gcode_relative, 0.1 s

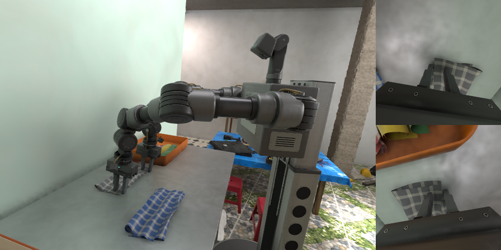R 586 -38 14, 9 -3 -100, -95 30 -9, 27. L 652 161 14, 10 -3 -99, 94 -31 10, 27. Base. Camera 429 885 452, -3 -98 -21, -100 1 8

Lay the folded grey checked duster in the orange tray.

T1 G91 G1 X1.4 Y-0.2 Z0.0 A-0.2 B-0.1 C0.0 S22.3
T2 G91 G1 X0.8 Y-0.4 Z0.4 A-0.2 B-0.2 C0.0 S23.0
